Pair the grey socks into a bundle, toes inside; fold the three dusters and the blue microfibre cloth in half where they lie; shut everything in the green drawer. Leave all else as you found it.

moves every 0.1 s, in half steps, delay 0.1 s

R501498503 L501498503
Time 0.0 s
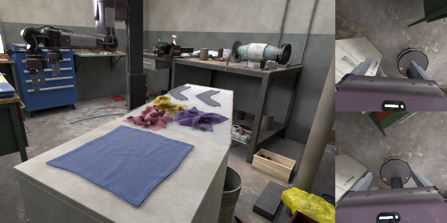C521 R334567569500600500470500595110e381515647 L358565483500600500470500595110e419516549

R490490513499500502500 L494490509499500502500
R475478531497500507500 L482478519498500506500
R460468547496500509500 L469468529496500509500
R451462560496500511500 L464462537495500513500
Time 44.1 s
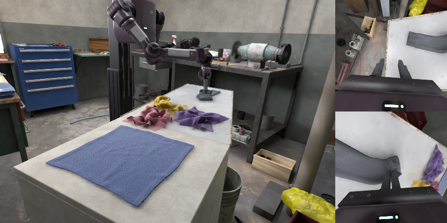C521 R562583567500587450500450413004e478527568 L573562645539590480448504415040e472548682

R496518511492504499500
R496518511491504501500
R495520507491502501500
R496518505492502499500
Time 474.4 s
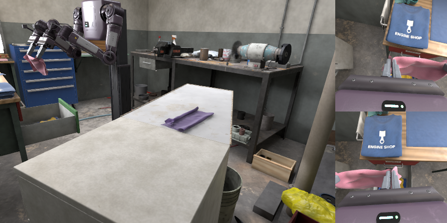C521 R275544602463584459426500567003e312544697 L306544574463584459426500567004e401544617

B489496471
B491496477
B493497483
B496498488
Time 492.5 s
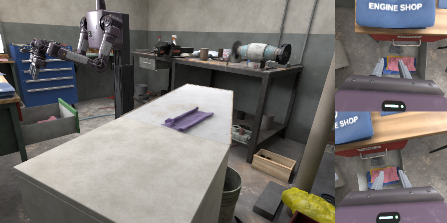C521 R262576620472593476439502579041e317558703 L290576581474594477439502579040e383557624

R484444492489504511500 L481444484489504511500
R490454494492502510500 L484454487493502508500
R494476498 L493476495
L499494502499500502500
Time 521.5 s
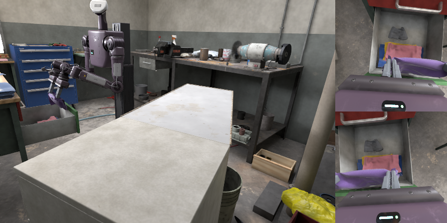C521 R284615633471592474433500574003e328597723 L312615602471592474433500574004e410596630

R521536519507500492500 L521536519507500492500
R521534519507500492500e520500504 L521534519506500491500
R521532519507500494500e517500505 L521532519505502493500
R517528517505500493500e515500506 L519528516507502494500
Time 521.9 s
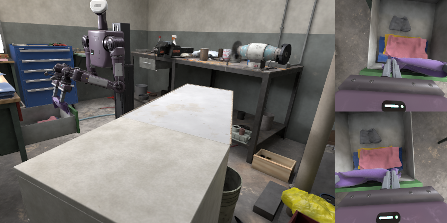C521 R289623637476595479433500574003e331597726 L316623606477595479433500574004e413596633

R511516511 L513516511
R505504504501500498500 L504504506501500498500
hold
hold
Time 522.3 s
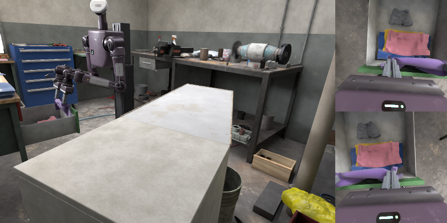C521 R291627639479596481433500574003e333597728 L319626608479596481434500575004e415597635

hold
hold
R500508500503500499500 L500508500501500498500
R498518499503500497500 L500518500503500497500
R499520497503502497500 L498520499503500497500
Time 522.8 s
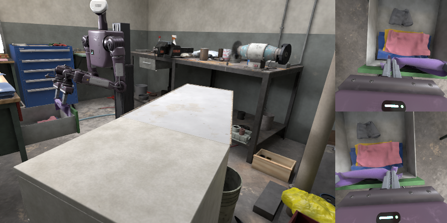C521 R291627639479596481433500574003e333597727 L319627608479596481433500575004e415597635

R497516497503502497500 L497518497503500497500
R493514495503500497500 L494516493503500497500
R490514492501500496500 L490514492503500497500
R486514486501500496500 L484512487503500497500
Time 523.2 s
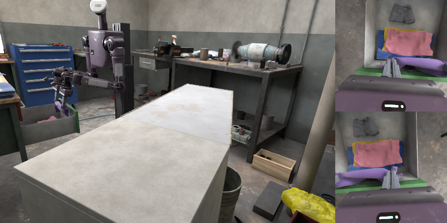C521 R289632638482597484433500575003e332597725 L318632607482597484433500574004e413597636

R481512482503500497500 L481510482501500496500
R479510481503500497500 L482510480501500496500
R479510481 L479512481503500497500
R481512484503500499500 L481512484
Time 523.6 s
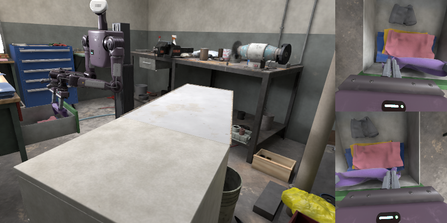C521 R285635634485598486433500575003e330597720 L313635603485598486433500574004e407597635

R481514484503500497500 L482514485503500499500
R482514485501500496500 L483514483503500497500
R482516485501500496500 L481514482
R482516485503500497500 L481516484501500496500
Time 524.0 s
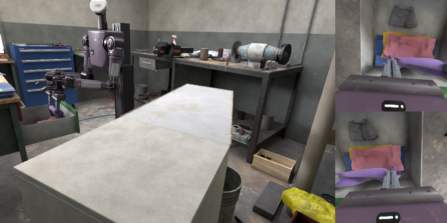C521 R281638631487598488433500574003e326596715 L309638599487599489433500574004e400596634

R483516483503500497500 L482518485
R484518485 L484518485503500497500
R484518487503502499500 L487518484
R484518487503500497500 L484518485503502499500
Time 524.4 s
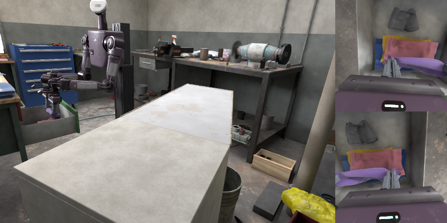C521 R276643626489599491433500574003e320594709 L304643595490599491433500574004e394594630

R484518485501500496500 L486518486503500497500
R486520486501500496500 L485520488503500497500
R485520488503500497500 L485522488501500496500
R487522489 L486520486501500498500
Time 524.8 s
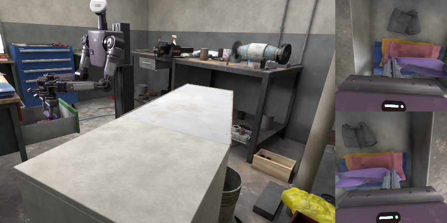C521 R273647624492599492433500574003e317593706 L301647592492599493433500574004e390593628

R487522489503500499500 L487520489503500499500
R487522489 L489522489503500499500
R489522489501500498500 L489522489501500498500
R490522492501500496500 L489524489501500496500
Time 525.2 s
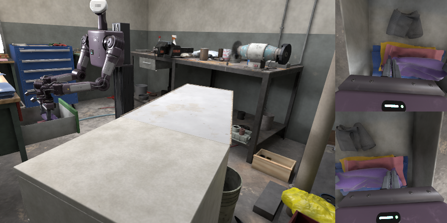C521 R270652621494600495433500574003e312590702 L298652590494600495433500574004e385591625

R489522489 L491524490503500497500
R491524490503502499500 L491524490
R490524492503500497500 L490524492503500499500
R491524490501500496500 L490524492503502497500
